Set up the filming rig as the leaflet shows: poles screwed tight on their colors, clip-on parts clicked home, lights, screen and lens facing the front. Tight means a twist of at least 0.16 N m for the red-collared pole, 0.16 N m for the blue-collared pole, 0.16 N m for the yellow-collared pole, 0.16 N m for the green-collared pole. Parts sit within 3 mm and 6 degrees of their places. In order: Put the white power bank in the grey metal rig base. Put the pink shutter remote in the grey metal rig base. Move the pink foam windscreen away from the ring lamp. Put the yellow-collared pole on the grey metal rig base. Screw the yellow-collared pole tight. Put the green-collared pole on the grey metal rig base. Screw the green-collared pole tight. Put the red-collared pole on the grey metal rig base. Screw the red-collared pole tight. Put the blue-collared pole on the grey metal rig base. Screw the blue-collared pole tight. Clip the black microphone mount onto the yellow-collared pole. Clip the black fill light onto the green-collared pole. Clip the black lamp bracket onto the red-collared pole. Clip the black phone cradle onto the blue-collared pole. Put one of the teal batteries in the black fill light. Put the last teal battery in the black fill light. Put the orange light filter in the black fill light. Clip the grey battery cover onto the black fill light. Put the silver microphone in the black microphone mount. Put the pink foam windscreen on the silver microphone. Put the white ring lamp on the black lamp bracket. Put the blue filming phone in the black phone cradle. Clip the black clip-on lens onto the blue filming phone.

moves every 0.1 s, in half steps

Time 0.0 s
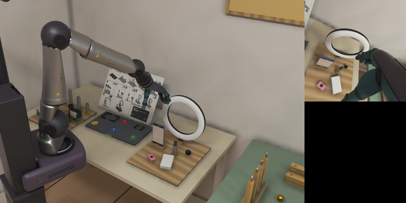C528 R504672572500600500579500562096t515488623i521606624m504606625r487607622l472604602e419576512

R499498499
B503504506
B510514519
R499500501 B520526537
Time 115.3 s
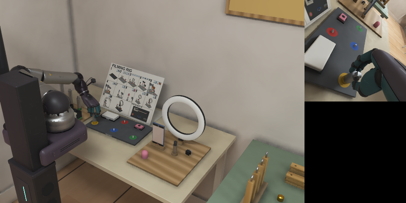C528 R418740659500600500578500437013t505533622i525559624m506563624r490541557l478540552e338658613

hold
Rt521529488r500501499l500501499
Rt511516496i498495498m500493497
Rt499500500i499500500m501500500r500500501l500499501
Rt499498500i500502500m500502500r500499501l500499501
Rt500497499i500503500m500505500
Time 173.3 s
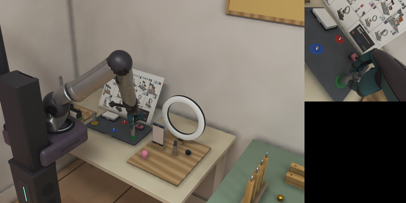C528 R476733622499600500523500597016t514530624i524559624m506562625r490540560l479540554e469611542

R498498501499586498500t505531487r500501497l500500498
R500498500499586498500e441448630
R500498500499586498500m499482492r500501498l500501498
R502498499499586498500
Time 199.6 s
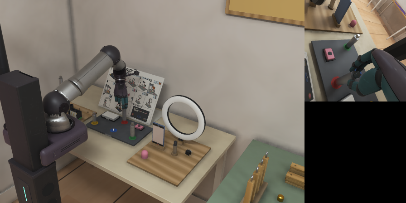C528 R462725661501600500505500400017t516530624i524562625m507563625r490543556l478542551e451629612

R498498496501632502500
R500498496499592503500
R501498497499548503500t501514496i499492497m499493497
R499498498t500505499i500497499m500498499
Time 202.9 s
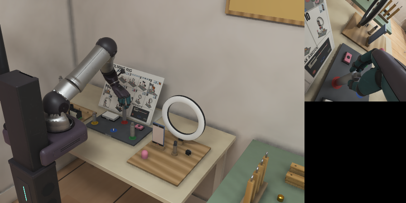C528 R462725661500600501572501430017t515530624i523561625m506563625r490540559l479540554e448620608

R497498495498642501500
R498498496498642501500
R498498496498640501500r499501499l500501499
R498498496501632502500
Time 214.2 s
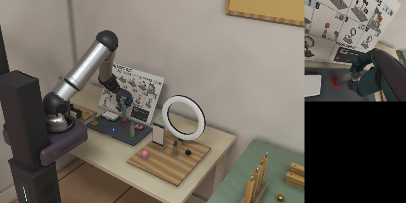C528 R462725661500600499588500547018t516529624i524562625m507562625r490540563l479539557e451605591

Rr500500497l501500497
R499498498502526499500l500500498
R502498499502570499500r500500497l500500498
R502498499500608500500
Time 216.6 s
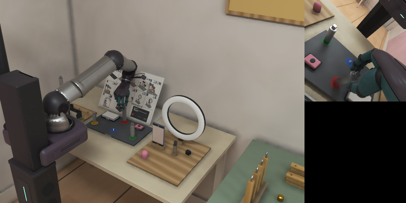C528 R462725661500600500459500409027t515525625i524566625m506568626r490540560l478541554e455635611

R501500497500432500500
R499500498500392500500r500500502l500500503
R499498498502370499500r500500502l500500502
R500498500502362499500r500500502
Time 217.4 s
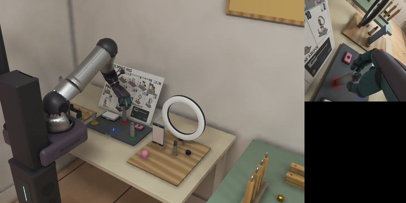C528 R463725661500600500585500448028t515525625i524568625m506568626r490540565l479539559e448619607

R499496498500362500500
R496498497500362500500t500506500i500495500m500494500
R496498497502362499500
R495498496501386502500t500501500i500495500m500494500
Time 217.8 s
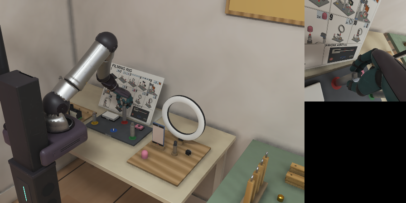C528 R462725662500600499599500517021t516528625i524564625m506564626r490540566l479539559e450608596

R499500494501430502500i500495500m500499499
R500500496501494502500t499505499i500499500m500497499
R501500497502560499500t500514496i499496498m500494497r500500498l500500499
R499498498502608499500t501520494i499493497m500491496r500500497l500500497
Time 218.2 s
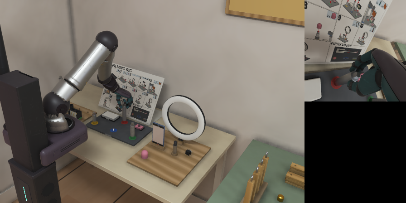C528 R462725661500600500597500526018t515529624i524562625m506562625r490540565l479539559e450606593

R499498498500630500500t503520494i499492497m500491496
R501498497500638500500t503521493m500490496r500500497l501500497
R501498497500640500500t504521493r500500497
R499498498500640500500m499490496l501501498
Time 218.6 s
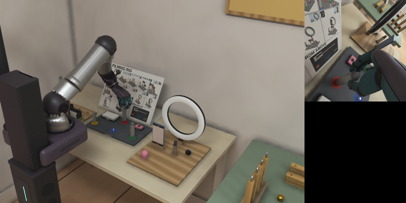C528 R462725661500600501585500448017t515530624i524561625m507562625r490540561l479540555e447615605

R499498498498640501500i498492498r500500497l500500498
R501498497498640501500
R500498496498640501500i498491497r500501497l500500498
R500498496500640500500
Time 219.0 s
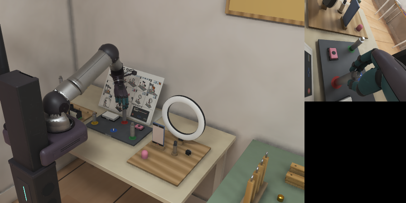C528 R462725661500600500519500402017t516530624i524562625m506562625r490541558l479540553e449627612

R500498496500640500500
R501498497500614500500r500501499l500501499
R501496497499570503500
Rt502511497i499496498m500495498
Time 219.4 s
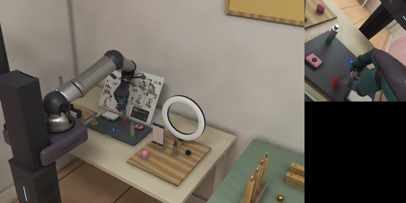C528 R462725661500600500460500408017t516530624i524562625m506562625r490542557l478541552e455635611

R501496497501510502500t500499500i500500501m500499500r500499500l500499501
Rt500498500i500502500m500502500
Rt500496500i500504500m500504500
R499498498
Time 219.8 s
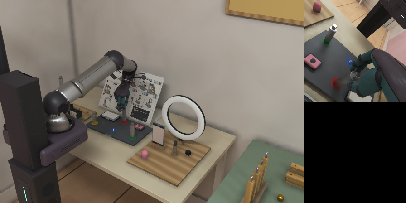C528 R462725661500600500458500409024t516526624i524565625m506565626r490541557l478540553e455635611

hold
Rt499500500i500502500m500502500r500499502l501500503
Rr500501505
R501500497500474500500r500500505
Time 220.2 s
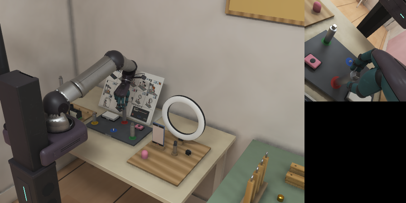C528 R462725661500600500459500409027t515525624i524567625m506567626r490541560l479540555e455635611

R501500497500430500500r500499504l500500502
R499500498500392500500r500499503
R499498498500370500500l500500502
R500496500502364499500r500500502
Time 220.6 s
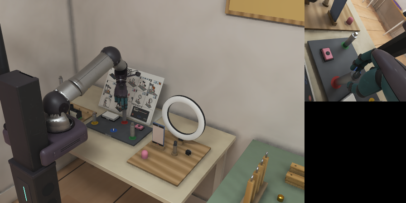C528 R462725661499600500519500402027t515525624i524568625m506567626r491540564l478540557e451631612

R502496499502360499500l500500502
R499496498499360498500
R499498498499360498500r499501501
R499498498499362498500l501499501e492430450
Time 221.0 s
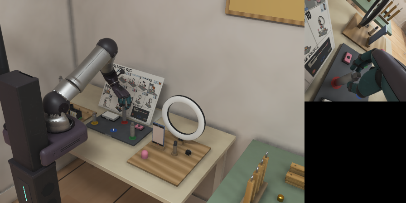C528 R462725661500600500585500448027t515525624i524568625m506567626r490540566l478540559e448619607

R499498498500362500500
R499498498500362500500t500505500i500496500m500495500
R498498496501362502500
R497498495501386502500t500501500i500496500m500494500
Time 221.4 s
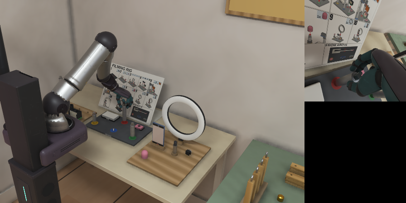C528 R462725662500600499598500517022t516527625i524565625m506564626r490540566l479539560e449608596

R496498493500430500500t499499500i500495500m500494500
Rm500499499
R499500498503492501500t500502500i500499500m500498499
R499500498t501510498i499497499m500495498r500500499l500500499
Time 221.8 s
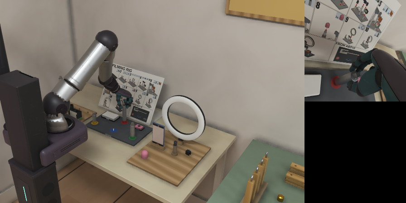C528 R462725661500600499588500547020t515527625i524562626m506562626r490540566l479539560e450605591

Rt501517495i498493497m500491496r500500497l500500497
Rt502521493i498491496m500489495l501500497
Rt501513496i499494498m500492497r500500497
R499498498500508500500m500492497r500500497l501501497
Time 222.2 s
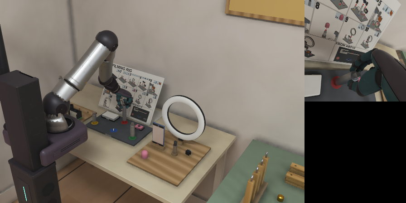C528 R462725661500600500589500547017t515529624i524562625m506562626r490540563l479539556e451605591

R500498500500544500500
R502498499500586500500r500500497l500500498
R502498499500616500500t501515496i498493498m499491496r500501497l500500498
R499498498500628500500t502518495m499490496l500500498
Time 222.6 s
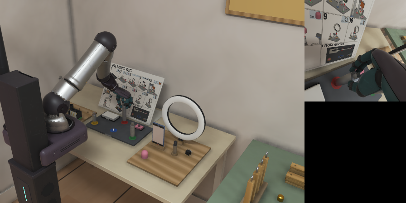C528 R462725661500600501600500499017t514528624i524561625m506561625r490540559l479540553e448608597

R499498498500632500500t503520494i499493498r500501498l500501498
R498498496498632501500r500501498
R498498496498632501500l500501499
R498498496498632501500m500489495r500501499l500501499
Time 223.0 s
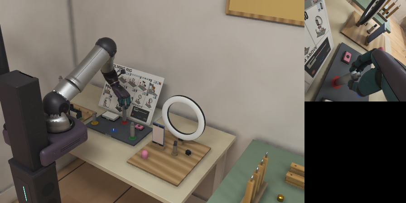C528 R462725661500600501571501429017t514529624i524561625m505561626r490541557l478541552e447618608

R500498496498632501500
R501498497498632501500
R501498497500632500500i498492497r499501499l500501500
R499498498500624500500
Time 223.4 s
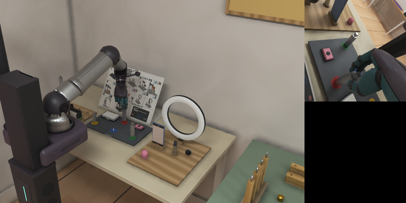C528 R462725661500600500500500400017t515529624i524561625m506561625r490542556l478542551e450630612

R499496498500588500500
Rt502514496i499494498m500492497
Rt500505499i500498500m500497499
Rt500499500i500501500m500501500
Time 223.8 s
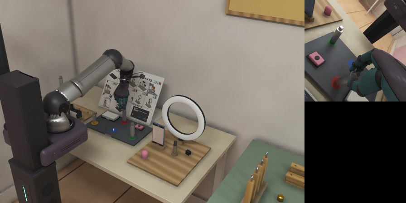C528 R462725661500600500471500404018t515529624i524562625m506562626r489543556l478542551e453634612

R501498497t500497500i500503500m500503500
Rt500496500i500504500m500504500
hold
Rt500499500m500503500r500499502l500499501
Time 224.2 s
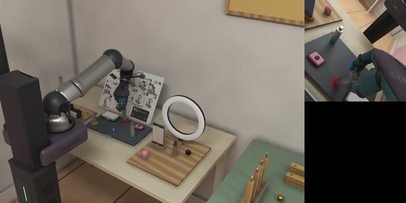C528 R462725661500600500471500404026t515525624i524566625m506566626r489543556l478542551e453634612

Ri499501500r501499504l501498505
R499498498500494500500t500501500i499501500l501499503
R499500498500458500500r500499506l501498505
R499500498500416500500i500501500l500499504
